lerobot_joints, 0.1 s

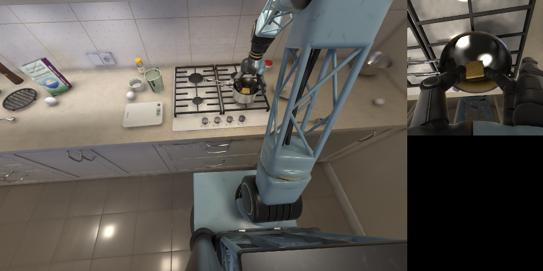R joints -2 23 -11 110 6 51 86, 640 -68 110, -6 1 -100, -14 -99 0, 37, tips 0 -32 176, 30 106 172, 0 28 179, -30 94 176. Torso joints 486. Base. Camera 7 200 713, 49 -2 -87, -5 -100 0
{"j1.pos": -1.7, "j2.pos": 22.6, "j3.pos": -10.5, "j4.pos": 110.0, "j5.pos": 5.5, "j6.pos": 51.3, "j7.pos": 86.4, "grip.pos": 24, "thumb_x.pos": 0.0, "thumb_y.pos": -32.0, "thumb_z.pos": 176.1, "index_x.pos": 30.3, "index_y.pos": 106.1, "index_z.pos": 171.6, "middle_x.pos": 0.0, "middle_y.pos": 28.4, "middle_z.pos": 178.8, "ring_x.pos": -30.3, "ring_y.pos": 94.3, "ring_z.pos": 176.4, "t1.pos": 486.0, "forward.pos": 0.0, "left.pos": 0.0, "turn_left.pos": 0.0}

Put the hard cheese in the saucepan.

{"j1.pos": -1.7, "j2.pos": 23.4, "j3.pos": -10.4, "j4.pos": 110.7, "j5.pos": 5.8, "j6.pos": 49.6, "j7.pos": 86.2, "grip.pos": 15, "thumb_x.pos": 0.0, "thumb_y.pos": -25.0, "thumb_z.pos": 174.4, "index_x.pos": 30.3, "index_y.pos": 108.0, "index_z.pos": 170.7, "middle_x.pos": 0.0, "middle_y.pos": 15.9, "middle_z.pos": 175.5, "ring_x.pos": -30.3, "ring_y.pos": 94.3, "ring_z.pos": 176.4, "t1.pos": 486.0, "forward.pos": 0.1, "left.pos": 0.0, "turn_left.pos": 0.0}
